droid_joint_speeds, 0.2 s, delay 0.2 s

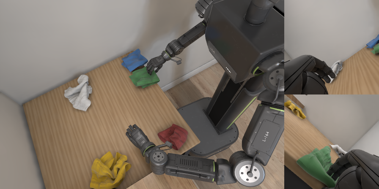R joints -47 23 6 124 13 -12 8, 325 -271 836, 47 5 -88, 88 10 47, 20, tips 13 23 104, 18 56 106, 3 56 105, -11 56 102, -23 58 92. L joints 47 39 -60 80 124 -44 -71, 551 74 950, 8 -53 -85, -27 80 -53, 39, tips 12 -14 105, 18 -65 106, 3 -65 106, -11 -66 102, -23 -68 92. Torso joints 793. Base. Camera 567 368 1802, -11 -48 -87, -92 38 -9

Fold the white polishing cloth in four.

[-0.10, 0.07, 0.13, 0.37, 0.05, -0.50, 0.07, 0.58, 0.000, -0.014, 0.000, 0.000, 0.013, 0.000, 0.000, 0.011, 0.000, 0.000, 0.014, 0.000, 0.000, 0.013, 0.000, 0.00, 0.00, 0.00, 0.00, 0.00, 0.00, 0.00, 0.52, 0.000, 0.000, 0.000, 0.000, 0.000, 0.000, 0.000, 0.000, 0.000, 0.000, 0.000, 0.000, 0.000, 0.000, 0.000, 0.000, 0.000, 0.000, 0.00]
